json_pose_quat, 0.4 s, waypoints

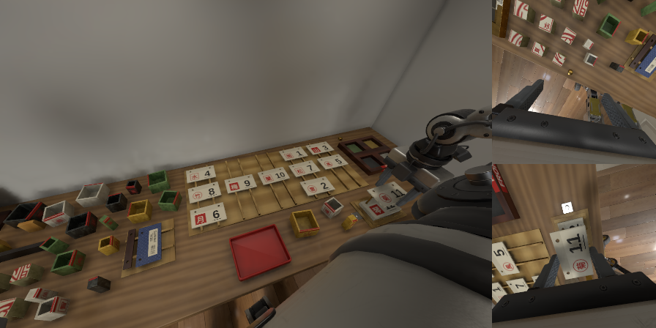R 149 -532 89, 0 0 -100, -98 22 0, 57. L 299 312 154, 0 0 -100, 0 -100 0, 110. Base. Head -31 45. Camera 109 -42 486, 61 -36 -71, -52 -86 0
{"right": {"position": [0.149, -0.532, 0.089], "rotation": [0.000, 0.624, -0.782, 0.001], "gripper": 0.057}, "left": {"position": [0.299, 0.312, 0.154], "rotation": [0.000, 1.000, 0.000, 0.000], "gripper": 0.110}, "base": [0.000, 0.000, 0.000], "head": [-0.542, 0.787]}

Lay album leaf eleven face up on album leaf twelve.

{"right": {"position": [0.144, -0.538, 0.082], "rotation": [0.002, 0.625, -0.781, 0.000], "gripper": 0.054}, "left": {"position": [0.300, 0.312, 0.154]}}
